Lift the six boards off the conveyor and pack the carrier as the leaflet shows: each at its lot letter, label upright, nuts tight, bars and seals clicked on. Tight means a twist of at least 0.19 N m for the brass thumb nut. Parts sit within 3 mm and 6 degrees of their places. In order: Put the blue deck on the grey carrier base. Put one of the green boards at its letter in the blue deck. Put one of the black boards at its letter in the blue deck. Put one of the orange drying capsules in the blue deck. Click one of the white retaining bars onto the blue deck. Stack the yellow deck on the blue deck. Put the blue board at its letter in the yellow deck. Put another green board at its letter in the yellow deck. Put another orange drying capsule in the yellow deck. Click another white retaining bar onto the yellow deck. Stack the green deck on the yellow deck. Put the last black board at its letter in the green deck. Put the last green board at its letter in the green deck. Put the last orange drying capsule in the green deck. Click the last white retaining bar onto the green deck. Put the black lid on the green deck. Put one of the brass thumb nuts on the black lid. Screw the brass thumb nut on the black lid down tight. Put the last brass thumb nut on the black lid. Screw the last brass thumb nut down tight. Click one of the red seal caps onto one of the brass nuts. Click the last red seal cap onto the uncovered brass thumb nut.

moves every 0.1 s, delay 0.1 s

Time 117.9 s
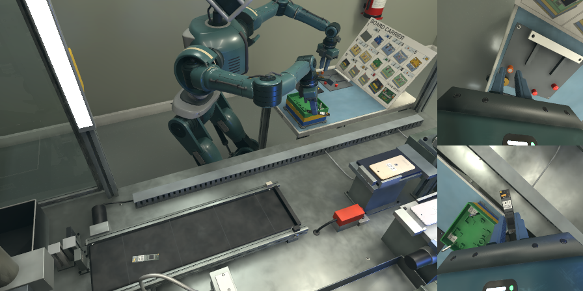C544 R597699507534594492477500403019e537637450 L639724629500600500550501413021e575651663

R493501557500476500500
R493502556500476500500
R493506553501477500500
R494512545501480500500
R497518529500487500500
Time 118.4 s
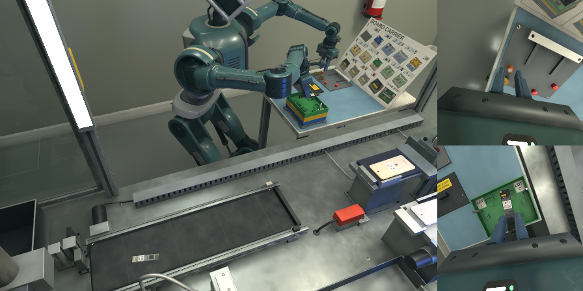C544 R594700538534594507522500402019e547639465 L639724629500600500550501414021e575651663

R498520514500493500500
R499515505
R500507501
R500503500
hold
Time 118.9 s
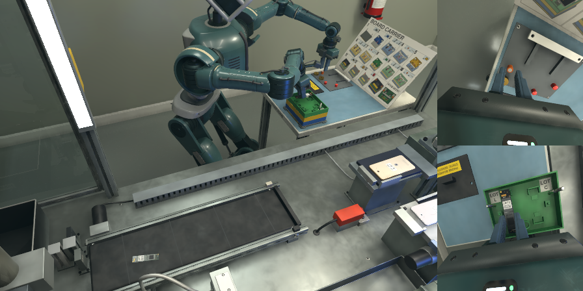C544 R593708546532594512534500406019e550644470 L639724629500600500550501414021e575651663

hold
hold
hold
R500506499500499500500
R500511499
R500511499500499500500
